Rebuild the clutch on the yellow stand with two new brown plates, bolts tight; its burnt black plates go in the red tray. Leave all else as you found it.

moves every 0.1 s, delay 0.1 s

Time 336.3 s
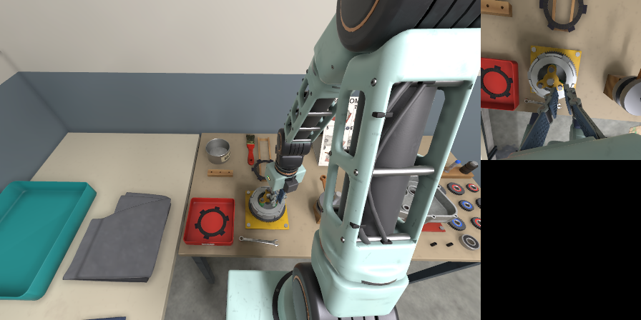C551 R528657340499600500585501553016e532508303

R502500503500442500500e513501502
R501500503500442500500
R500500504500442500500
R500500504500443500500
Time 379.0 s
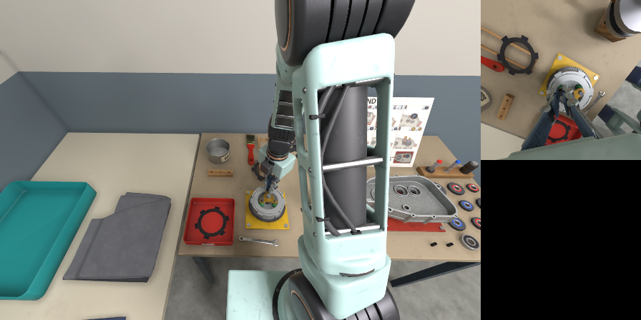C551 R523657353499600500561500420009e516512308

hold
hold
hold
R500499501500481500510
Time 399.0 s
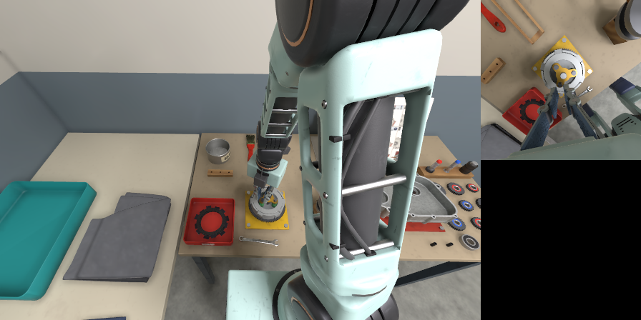C551 R515652340500600499588500452016e515506297

R500483500500500500540
R500473500500500500540
R500464500500500500540
R501461500500500500540
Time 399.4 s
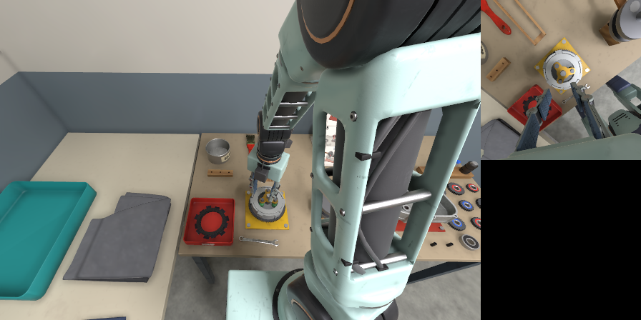C551 R515641340500600500588500452063e519502286

R500461500499500500540
R500469500499500500540
R500479500500500500540
R500490500500500500532
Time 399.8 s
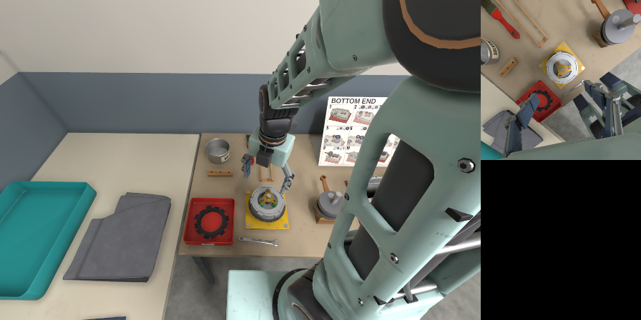C551 R515627340499600500588500452120e526499276

R500497500
hold
hold
hold
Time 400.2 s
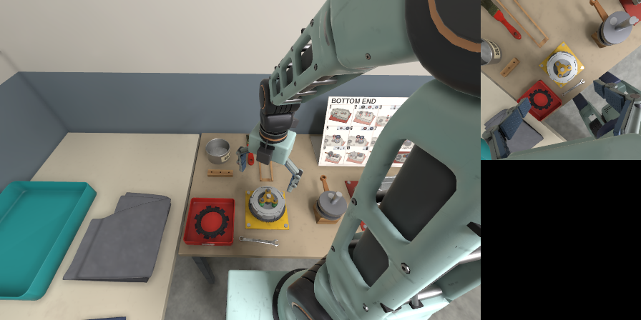C551 R515626340499600499588500452138e526499275

hold
hold
hold
hold
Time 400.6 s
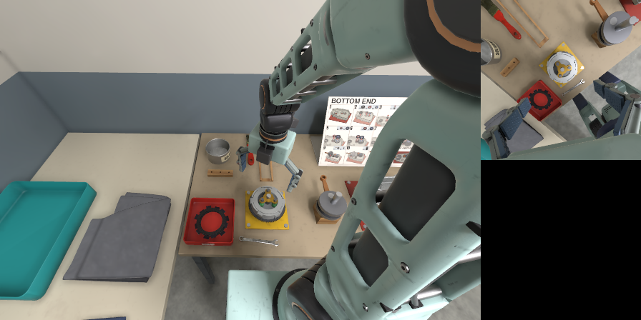C551 R515626340499600499588500452138e526499275

hold
hold
hold
hold
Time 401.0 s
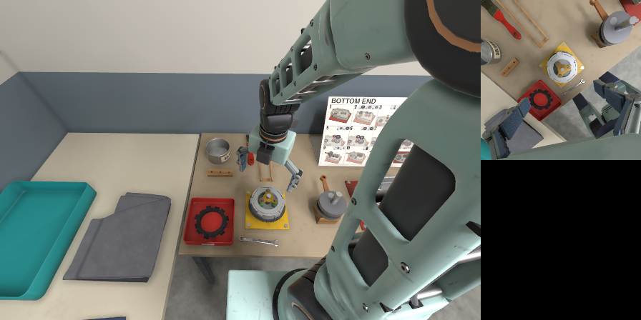C551 R515626340499600499588500452138e526499275

done
